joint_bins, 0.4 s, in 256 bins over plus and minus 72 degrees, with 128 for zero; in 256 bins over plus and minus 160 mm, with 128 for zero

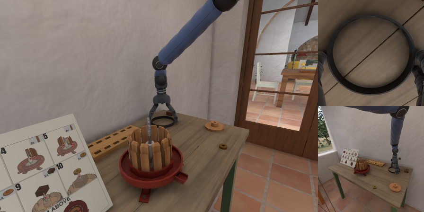R joints 77 60 -122 68 -47 8 -97, 694 -735 23, 0 0 -100, -94 -35 0, 152, tips 0 -92 176, 15 90 178, -15 90 178. Torso joints 928. Base. Camera 427 132 418, 30 -90 -31, -95 -30 -5

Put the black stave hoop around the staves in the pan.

129 129 128 129 127 128 128 223 128 148 133 128 113 131 128 113 131 128 128 128 128
